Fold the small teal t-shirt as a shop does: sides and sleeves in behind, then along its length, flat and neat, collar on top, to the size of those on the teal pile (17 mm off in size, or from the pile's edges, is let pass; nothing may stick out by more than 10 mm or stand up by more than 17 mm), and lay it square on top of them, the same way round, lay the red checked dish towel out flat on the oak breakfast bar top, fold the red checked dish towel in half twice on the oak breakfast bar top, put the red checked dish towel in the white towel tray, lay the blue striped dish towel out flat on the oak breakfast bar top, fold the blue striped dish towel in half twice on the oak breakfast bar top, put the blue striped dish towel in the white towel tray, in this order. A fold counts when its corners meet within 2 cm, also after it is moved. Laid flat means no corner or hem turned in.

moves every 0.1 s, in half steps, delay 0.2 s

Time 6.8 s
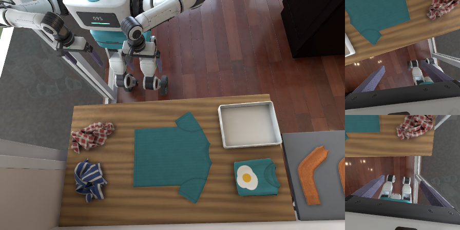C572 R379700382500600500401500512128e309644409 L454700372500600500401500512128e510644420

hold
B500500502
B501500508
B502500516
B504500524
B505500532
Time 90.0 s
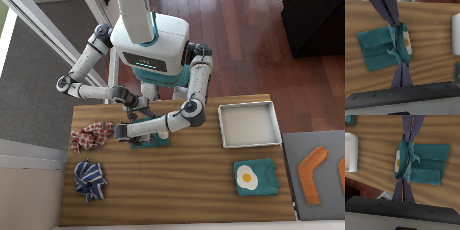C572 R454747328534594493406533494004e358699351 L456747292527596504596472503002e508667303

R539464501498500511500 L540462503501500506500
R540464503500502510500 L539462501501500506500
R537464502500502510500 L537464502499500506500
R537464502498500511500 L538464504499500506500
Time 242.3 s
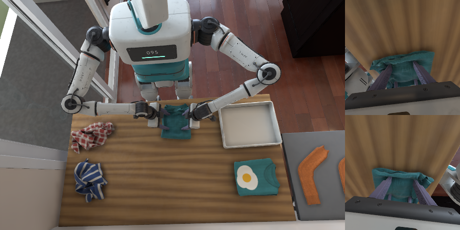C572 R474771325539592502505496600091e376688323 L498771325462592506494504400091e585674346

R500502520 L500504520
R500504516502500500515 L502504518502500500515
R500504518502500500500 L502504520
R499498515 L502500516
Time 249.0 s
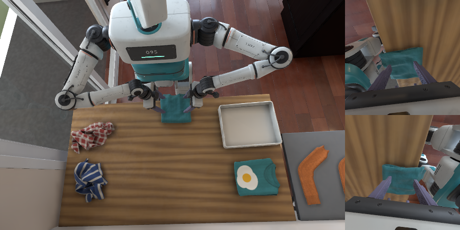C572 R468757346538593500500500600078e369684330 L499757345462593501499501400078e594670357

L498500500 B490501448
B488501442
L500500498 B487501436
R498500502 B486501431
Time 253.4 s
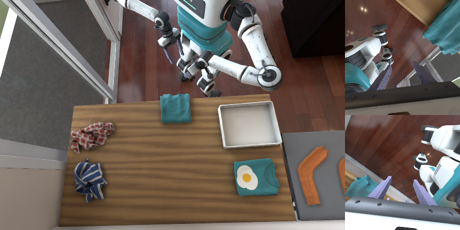C572 R494757423527593474570500572078e413683476 L516757400474593527430501429078e597670345

B476498576
B477498573
B478499569
B479499564
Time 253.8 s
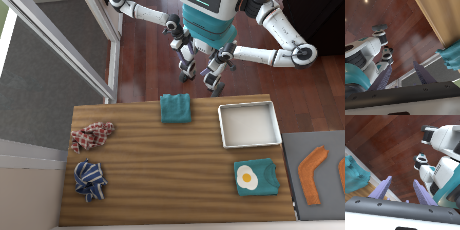C572 R510757422532593480554500584078e418683460 L536757405469593521446501416078e623670365

B482499557
B485499549
B488499539
B491500528
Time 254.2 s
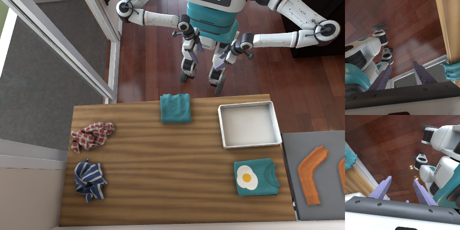C572 R527757426535593487534500594078e430683441 L556757414465593513465500406078e652670397

B495500516
R498500498 L498500498
hold
hold
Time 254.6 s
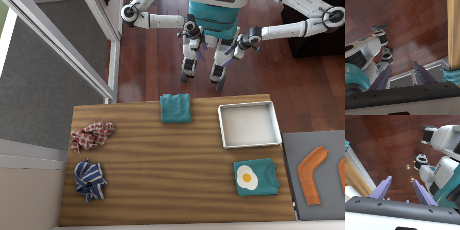C572 R533757428536593490527500596078e434683437 L563757419464593511472501404078e658670405

R502500502500502500500
hold
R500500500
hold
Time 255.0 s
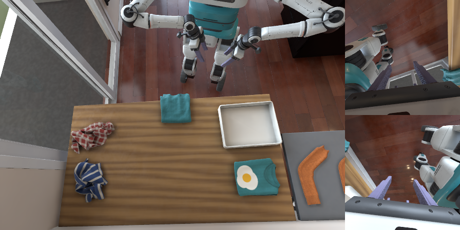C572 R532757428536593490528500596078e433683438 L562757418464593511472501404078e657670405

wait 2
R500506500e500506500 L500506500e500506500
R500520500e500520500 L500520500e500520500
R500536500e500536500 L500536500e500536500
R500548500e500546500 L500548500e500544500
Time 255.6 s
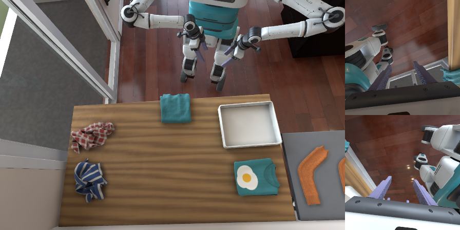C572 R532757428536593490528500596078e433684438 L562758418464593511472501404078e657671405

R500552500e500550502 L500552500e498548498
R500546500e500544502 L500546500e500544500
R500536500e500536500 L500536500e500536500
R500528500e500532498 L500528500e502532502
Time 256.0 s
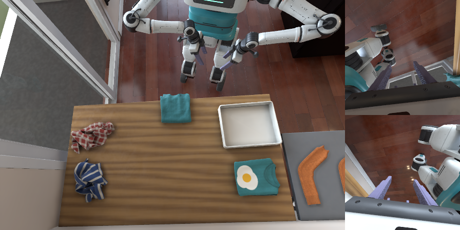C572 R532767428536593490528500596078e434693438 L562768418464593511472501404078e657680404

R500516500e500522498 L500518500e503524503
hold
R500500500
L500500500
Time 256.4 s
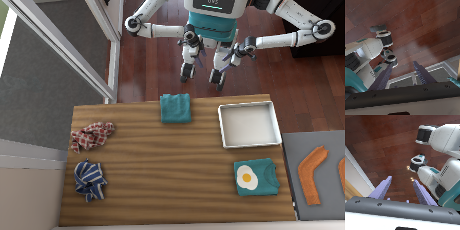C572 R532774428536593490528500596078e433700438 L562774418464593511472501404078e657687405

hold
hold
R500506502505506495500 L494504501505494503500
R501516504513516487500 L486512503510486506500
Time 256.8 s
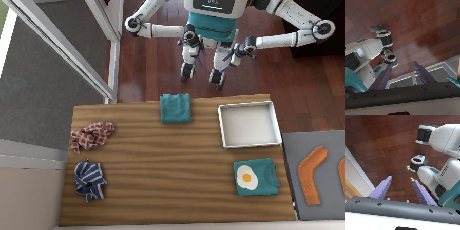C572 R532774428536593490528500596078e433700438 L562774418464593511472501404078e657687405

R499520504519524483500 L482518502514482507500
R497520503521526483500 L480518500514482509500
R496522501519526483500 L482518500514482509500
R494522499517526484500 L485518499514480509500
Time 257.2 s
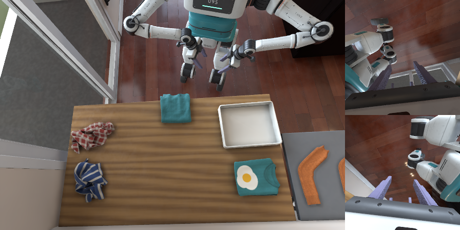C572 R532777429544590494540486591078e430704442 L559777419459590514482508402078e657689405

R490520500516526482500 L487516497514480509500
R487520499517526484500 L487518497514480509500
R485522495515528486500 L489520496514478507500
R482522494515528486500 L490520494514478507500
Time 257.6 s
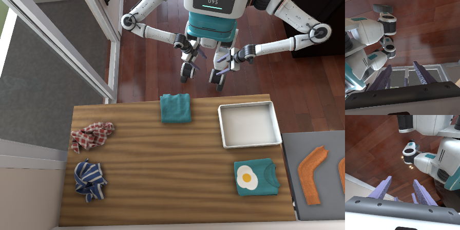C572 R530782429555584496554468578078e424709452 L556781418450585518496518402078e658692406

R478524495513528487500 L492520493512480508500
R474524495513528487500e481502541 L494520493512480506500
R470524494513530487500 L496520491513478505500
R466526493512530489500 L496522491513478505500
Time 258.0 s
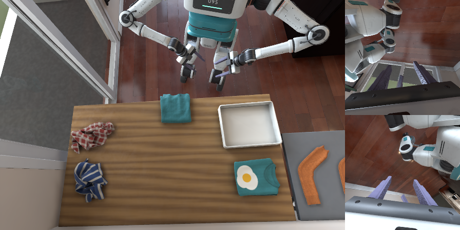C572 R526787427562578493565454560078e420712462 L554785417443580517511528405078e658696407

R462528496510530492500 L500524490512478506500
R458528497510530492500 L502524489512478506500
R452528496510530492500 L504524489511480504500e503508503
R448530497511530493500 L506524488509480504500e501508504
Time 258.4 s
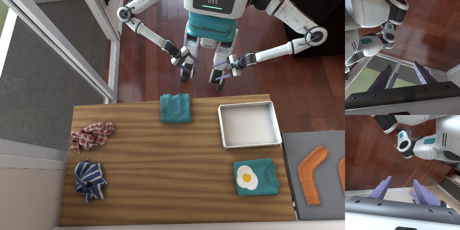C572 R517793426566573483573442537078e415712474 L553791415436576515527540412078e659699409

R445532500509532496500 L508524488509478504500e504508507
R441530503507532496500 L512528489511478504500
R456522504505522497500 L510522492507484503500
R480510500
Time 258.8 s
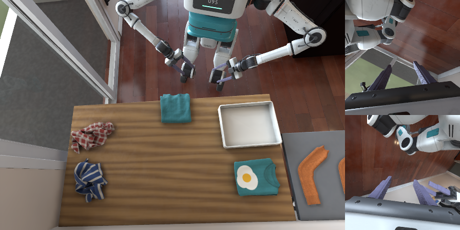C572 R505800426564572473576437514078e413710484 L555797412432573510540548421078e660701410

R496502499500502502500 L502500498500498500500
hold
R500500502500500500500
hold
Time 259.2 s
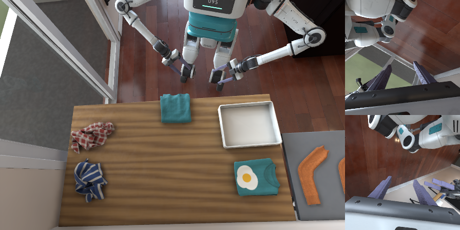C572 R502801427563572471577437510078e413710486 L555798412431572508542548423078e660702411

hold
R501498496498500498500 L498498498
R506482474490506494500 L483484487496496509500
R514464454483512487500 L468468476494492520500
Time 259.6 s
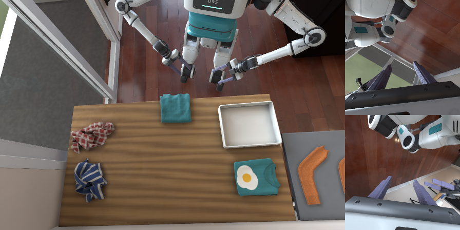C572 R502801426563571470576436511078e413709486 L555798412431572508542548423078e660702411

R514454446478514484500 L465462471493490522500
R511452446476512483500 L464458469491490523500
R507450447476514483500 L469456472493490524500
R503448448478514482500 L471454470493490524500
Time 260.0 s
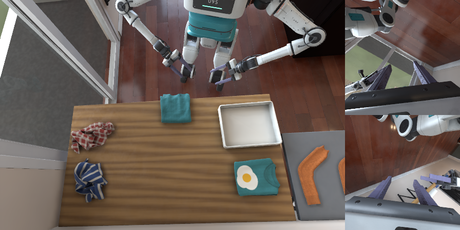C572 R505793417566560456571431513078e413710487 L549791406422563501540550423078e660702411

R500446455478514482500 L473454469491490525500
R500444455478514482500 L475456473493490522500
R505460460483514481500 L473472481500490520500
R509476459489516480500 L467488491508490519500
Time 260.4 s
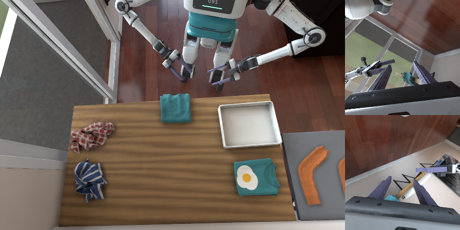C572 R505780405568540438563425519078e413710486 L542779399411545490536553423078e660702411

R507484459493518477500 L465496491510488518500
R504484462493518477500 L469498490510488518500
R498486466493520479500 L470496492510488518500
R495488466493520479500 L469496490510488518500
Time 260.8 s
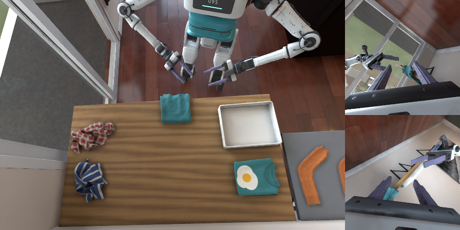C572 R507775396564524427552416518078e415716483 L534778397407533485534563430078e656708408

R491488467493520479500e513526487 L471498490510488518500
R487488470493520479500e515526486 L473496490510488518500
R484490475493522479500 L475496489512486518500
R481492478494522481500 L477498491512486518500
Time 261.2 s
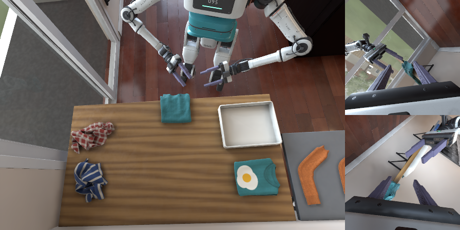C572 R505773389557512418541410515078e418720482 L529777395405523480530572438078e652713407

R480496482494522481500 L479498490510486518500
R479496486496524480500 L479498488510484518500
R477498491496524480500 L481500490512484516500
R478500495494524483500 L483500489512484516500
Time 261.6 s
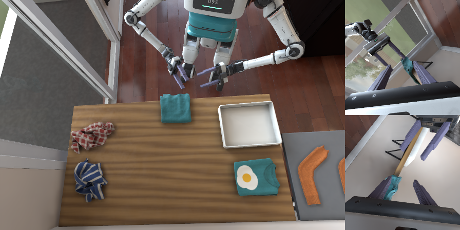C572 R501771385543500410529405514078e421727481 L523776393405512471526581448078e647721406

R477504497494526483500 L485500489510484518500
R475506497496526482500 L487502489510482518500
R473506498497526484500 L490502490512482516500
R472510496497528484500 L492504492512482516500e474530510
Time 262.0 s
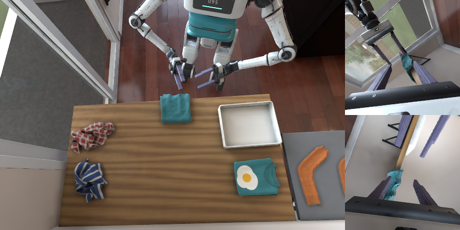C572 R495772383522491403517402513078e428736482 L519777390409501458519589460078e640731409

R472512496497528484500 L494506491512482516500
R470514496497528486500 L496506491512480516500
R469516497497528486500 L498508492512480516500
R469518499497528486500 L500510492512480516500
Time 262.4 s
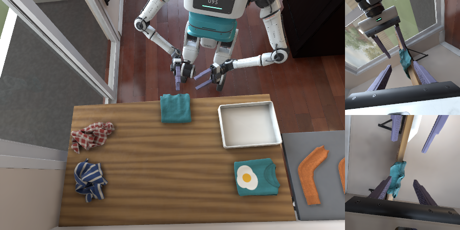C572 R489774383502487401509401513078e433741483 L518777388415495447514594469078e636736411

R470520503497530488500e536528496 L503510495512480516500
R467522509500530490500 L505510497512478516500
R469524515500530490500 L509514496511478514500
R471522517500528490500 L510514498511478512500
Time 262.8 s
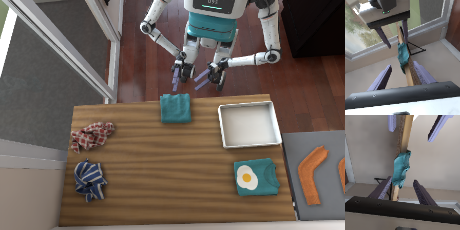C572 R481779383476486404502401514078e443749483 L518780387427490432505598481078e629745418

R484514510499518494500 L506508501506486507500
L502502500
hold
R500500500
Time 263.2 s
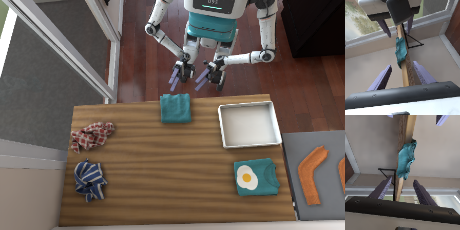C572 R477782386463487408500401514078e449753484 L520782387435490425501599486078e626749422

R499498496500500500507 L497498497500500500507
R493494477 L482494473
R486490454500500500514 L464490449498500500514
R482488445498500500500 L456488440
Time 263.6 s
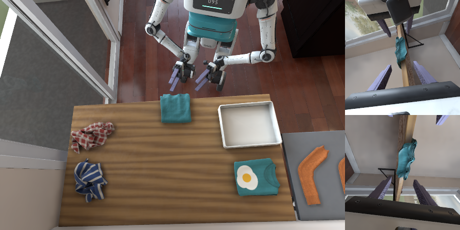C572 R477781384463487408500401514084e448753483 L518781384435490425501599486085e625749421

R482488445 L458488442e467490471
R485492450 L464490451
R484494456 L469494462
R483494461 L472496467
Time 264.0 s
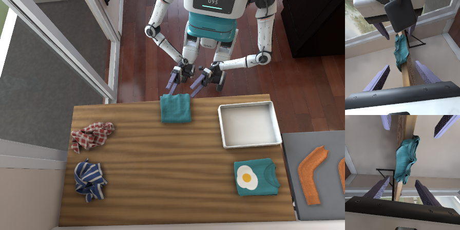C572 R473779372463486408500401516092e449752477 L509779372435489425500599485092e617748416

R485492458 L470494468
R485494458 L472494465
R485494462500500498494 L473494471500500500494
R490492484 L483494489
